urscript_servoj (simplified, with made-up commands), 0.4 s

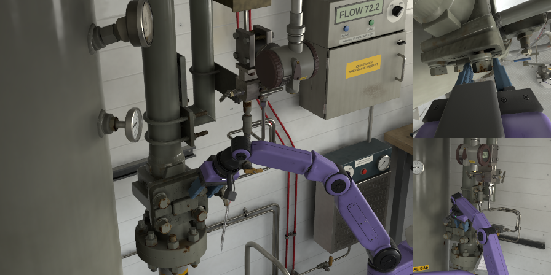R joints -47 25 26 44 -25 82 68, 581 191 1313, 56 -23 -80, -68 -68 -27, 43. Camera 150 1709 2285, 23 -86 -46, -97 -25 -3
servoj([-0.8140, 0.4433, 0.4545, 0.7750, -0.4349, 1.4274, 1.1919])
rq_move(139)

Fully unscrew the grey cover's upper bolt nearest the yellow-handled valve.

servoj([-0.8988, 0.6483, 0.1828, 1.2933, -0.2418, 0.8253, 1.3286])
